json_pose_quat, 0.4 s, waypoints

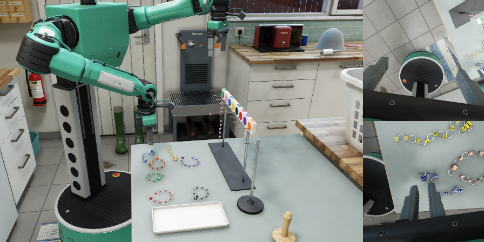R 527 -221 53, 4 4 -100, 69 -72 -1, 15. L 652 99 359, 0 0 -100, 0 -100 0, 110. Camera 1166 -1086 640, -45 78 -42, 87 50 1
{"right": {"position": [0.527, -0.221, 0.053], "rotation": [0.013, -0.928, -0.371, -0.024], "gripper": 0.015}, "left": {"position": [0.652, 0.099, 0.359], "rotation": [0.001, 1.000, 0.000, 0.001], "gripper": 0.110}}

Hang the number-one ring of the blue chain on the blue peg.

{"right": {"position": [0.528, -0.221, 0.018], "rotation": [-0.026, -0.930, -0.358, 0.082]}, "left": {"rotation": [0.000, 1.000, 0.001, 0.000]}}
